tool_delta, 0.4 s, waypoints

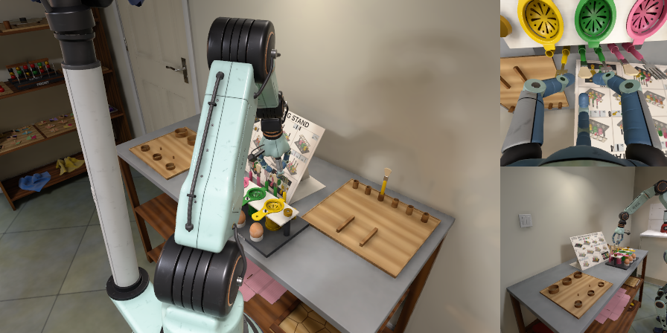R 74 601 880, 11 98 17, -19 -15 97, 33, tips 0 -24 146, 21 12 146, -21 12 146. Base. Camera 1596, -1 55 83, 100 2 0

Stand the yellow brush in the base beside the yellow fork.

R473503474500500500499t500500500i500500500m500500500 B500500500
